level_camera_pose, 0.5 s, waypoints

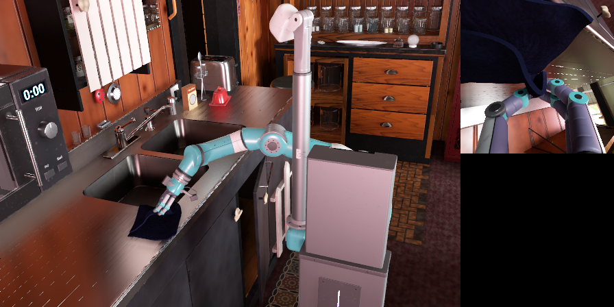R -304 855 1310, -63 71 -30, 24 -19 -95, 1, tips 0 -8 120, 10 8 122, -10 7 122. Camera 1839, -3 45 89, 100 7 0
R424714577437571470524481405001t500500500i500500500m500500500

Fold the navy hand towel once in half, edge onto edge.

R425720575439569462524470408000t500509496i500493497m500492497
